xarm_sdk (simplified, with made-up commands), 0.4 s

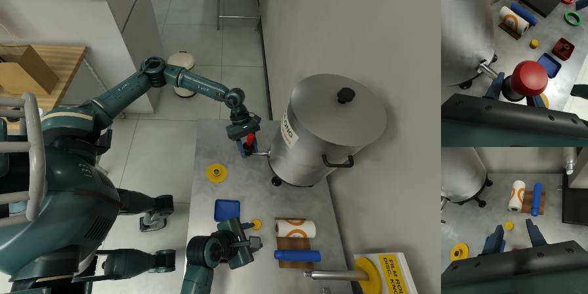R 533 -132 189, 67 12 -73, 18 -98 0, 48. L 587 159 153, 21 -64 -74, -95 -30 0, 42. Base. Camera 421 -180 839, 8 48 -87, 99 -14 1
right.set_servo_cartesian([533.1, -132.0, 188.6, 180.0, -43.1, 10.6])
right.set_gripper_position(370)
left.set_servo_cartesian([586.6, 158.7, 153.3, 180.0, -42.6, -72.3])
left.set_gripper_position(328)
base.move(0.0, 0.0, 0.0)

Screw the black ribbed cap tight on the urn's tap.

right.set_servo_cartesian([533.0, -132.0, 188.7, 180.0, -43.1, 10.6])
left.set_servo_cartesian([586.7, 158.8, 153.3, 179.9, -42.6, -72.3])
left.set_gripper_position(583)
base.move(-0.1, 0.0, 0.0)
